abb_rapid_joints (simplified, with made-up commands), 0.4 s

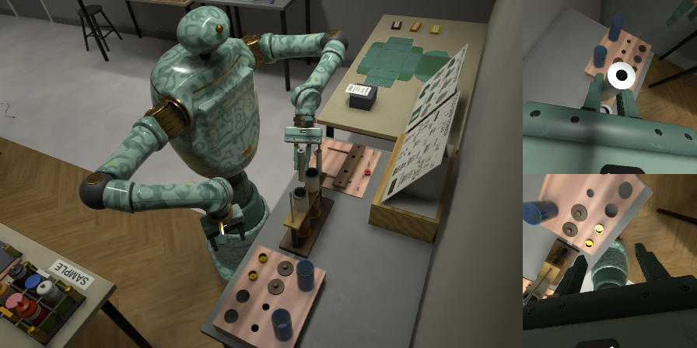R joints 123 79 -123 118 -118 101 -140, 373 -392 356, -1 0 -100, -55 -83 1, 72. L joints 103 21 -99 109 88 -48 42, 446 -93 429, 27 -65 -71, -93 -38 0, 20. Torso joints 399. Base. Camera 866 -772 1234, -46 53 -72, 82 56 -11
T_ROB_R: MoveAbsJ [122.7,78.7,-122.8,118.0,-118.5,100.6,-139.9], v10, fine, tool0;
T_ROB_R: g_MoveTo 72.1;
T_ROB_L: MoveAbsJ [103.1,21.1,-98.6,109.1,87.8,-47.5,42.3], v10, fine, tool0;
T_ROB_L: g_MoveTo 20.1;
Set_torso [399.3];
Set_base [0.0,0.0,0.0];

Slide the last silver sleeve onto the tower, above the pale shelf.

T_ROB_R: MoveAbsJ [122.7,78.7,-122.8,118.1,-118.5,100.6,-139.9], v10, fine, tool0;
T_ROB_L: MoveAbsJ [101.4,14.0,-98.7,107.1,82.1,-48.1,48.8], v150, fine, tool0;
T_ROB_L: g_MoveTo 0.3;
